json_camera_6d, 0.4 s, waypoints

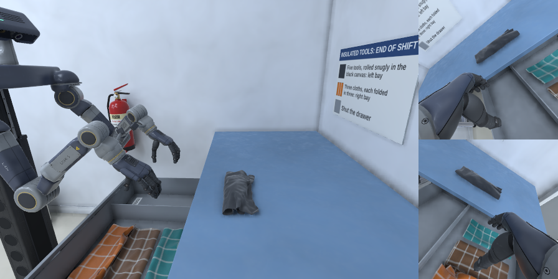R -227 167 749, -1 89 46, 99 6 -9, 95, tips 15 -8 124, 21 101 125, 4 102 125, -13 102 122, -28 101 104. L -197 91 987, 3 97 24, -99 0 12, 80, tips 15 1 125, 21 -94 126, 4 -95 126, -13 -95 122, -27 -95 107. Base. Camera 1282, -4 -95 -30
{"right": {"position": [-0.227, 0.167, 0.749], "rotation": [0.104, -0.458, 0.883, 0.995, 0.059, -0.086], "gripper": 0.095, "thumb": [0.015, -0.008, 0.124], "index": [0.021, 0.101, 0.125], "middle": [0.004, 0.102, 0.125], "ring": [-0.013, 0.102, 0.122], "little": [-0.028, 0.101, 0.104]}, "left": {"position": [-0.197, 0.091, 0.987], "rotation": [-0.113, 0.238, -0.965, -0.993, 0.003, 0.117], "gripper": 0.080, "thumb": [0.015, 0.001, 0.125], "index": [0.021, -0.094, 0.126], "middle": [0.004, -0.095, 0.126], "ring": [-0.013, -0.095, 0.122], "little": [-0.027, -0.095, 0.107]}, "base": [0.000, 0.000, 0.000]}

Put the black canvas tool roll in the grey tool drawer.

{"right": {"position": [-0.226, 0.168, 0.749], "rotation": [0.104, -0.458, 0.883, 0.995, 0.060, -0.086], "gripper": 0.095, "thumb": [0.015, -0.009, 0.124], "index": [0.021, 0.101, 0.126], "middle": [0.004, 0.102, 0.125], "ring": [-0.013, 0.102, 0.122], "little": [-0.028, 0.100, 0.105]}, "left": {"position": [-0.197, 0.092, 0.987], "rotation": [-0.112, 0.239, -0.964, -0.993, 0.002, 0.116], "gripper": 0.080, "thumb": [0.015, 0.000, 0.125], "index": [0.021, -0.094, 0.126], "middle": [0.004, -0.094, 0.126], "ring": [-0.013, -0.095, 0.122], "little": [-0.027, -0.095, 0.107]}, "base": [0.090, -0.003, -0.001]}
